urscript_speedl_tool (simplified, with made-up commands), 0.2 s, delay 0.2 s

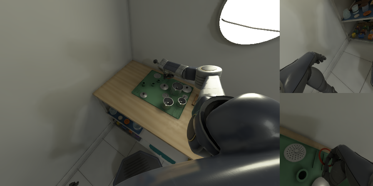R 239 636 649, 0 100 0, 76 0 65, 0, tips 17 38 106, 20 53 108, 6 43 68, -10 40 60, -21 40 54. L -375 859 -127, 0 100 0, 50 0 -87, 96, tips 15 12 123, 21 -106 124, 4 -106 125, -13 -107 122, -28 -104 102. Base. Camera 1492, 0 80 60, 100 0 0

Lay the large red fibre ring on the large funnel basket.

right: speedl(in_tool([-0.184, 0.063, -0.069, 0.06, 0.04, 0.62]), a=5)
right: rq_move(255)
right: set_thumb([0.000, 0.000, 0.000])
right: set_index([0.000, 0.000, 0.000])
right: set_middle([0.000, 0.000, 0.000])
right: set_ring([0.000, 0.000, 0.000])
right: set_little([0.000, 0.000, 0.000])
left: speedl(in_tool([0.000, 0.000, 0.000, 0.00, 0.00, 0.00]), a=5)
left: rq_move(0)
left: set_thumb([0.000, 0.000, 0.000])
left: set_index([0.000, 0.000, 0.000])
left: set_middle([0.000, 0.000, 0.000])
left: set_ring([0.000, 0.000, 0.000])
left: set_little([0.000, 0.000, 0.000])
set_base([0.000, 0.000, 0.00])
